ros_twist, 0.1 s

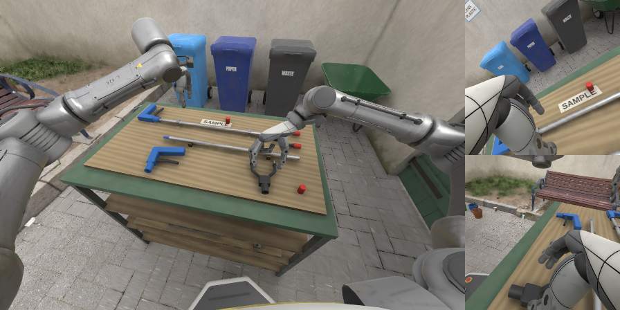R 474 -167 953, -45 13 -88, 27 96 1, 63, tips 12 13 134, 25 92 136, 7 91 135, -11 43 71. L 738 94 1060, -1 0 -100, -98 19 1, 32, tips 13 -17 134, 16 -83 135, 7 -47 80, -11 -43 72. Base. Camera 136 -10 1374, 68 -8 -73, -12 -99 0

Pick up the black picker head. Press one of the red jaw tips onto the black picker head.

right_twist: {linear: {x: -0.023, y: 0.018, z: -0.017}, angular: {x: -0.04, y: 0.10, z: 0.21}}
right_gripper: {position: 0.066}
right_thumb: {thumb_x: 0.000, thumb_y: 0.000, thumb_z: 0.000}
right_index: {index_x: 0.000, index_y: 0.000, index_z: 0.000}
right_middle: {middle_x: -0.002, middle_y: 0.012, middle_z: 0.002}
right_ring: {ring_x: 0.000, ring_y: 0.000, ring_z: 0.000}
left_twist: {linear: {x: 0.130, y: -0.202, z: -0.134}, angular: {x: 0.03, y: -0.03, z: -0.22}}
left_gripper: {position: 0.032}
left_thumb: {thumb_x: 0.000, thumb_y: 0.000, thumb_z: 0.000}
left_index: {index_x: 0.000, index_y: 0.000, index_z: 0.000}
left_middle: {middle_x: 0.000, middle_y: 0.000, middle_z: 0.000}
left_ring: {ring_x: 0.000, ring_y: 0.000, ring_z: 0.000}
cmd_vel: {linear: {x: 0.000, y: 0.000}, angular: {z: 0.00}}
